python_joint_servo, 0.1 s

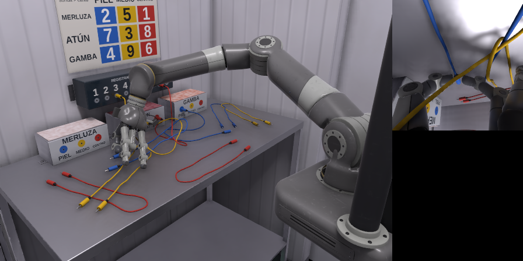R joints 16 65 71 80 -60 68 -147, 638 372 7, -6 46 -89, -100 3 8, 16, tips 0 -20 157, 30 125 157, 0 19 160, -30 124 157. Torso joints 681. Base. Camera -266 682 475, 76 -52 -39, -58 -82 -2
arm.servo_j([0.272, 1.140, 1.246, 1.389, -1.044, 1.193, -2.564])
arm.gripper.move(0.016)
arm.move_thumb(0.000, -0.020, 0.157)
arm.move_index(0.030, 0.125, 0.157)
arm.move_middle(0.000, 0.019, 0.160)
arm.move_ring(-0.030, 0.124, 0.157)
torso.move(0.681)
base.move(0.000, 0.000, 0.000)

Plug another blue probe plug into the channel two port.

arm.servo_j([0.273, 1.141, 1.246, 1.390, -1.043, 1.194, -2.565])
arm.gripper.move(0.007)
arm.move_thumb(0.000, -0.016, 0.158)
arm.move_middle(0.000, 0.014, 0.160)
